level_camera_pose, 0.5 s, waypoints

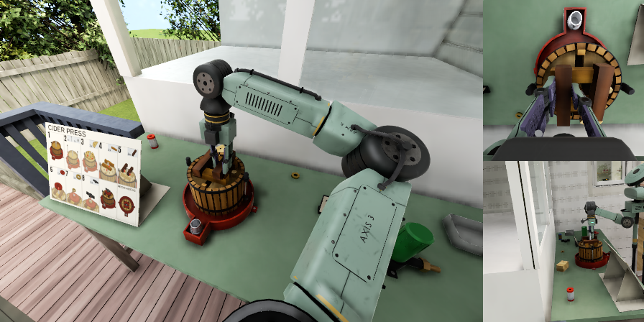R -62 355 412, -1 100 0, -93 -1 36, 25. Base. Head 22 40. Camera 1349, 0 64 77, 100 0 0
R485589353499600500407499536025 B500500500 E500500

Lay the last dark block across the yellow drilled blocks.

R485591353499600500407499537014 E499500
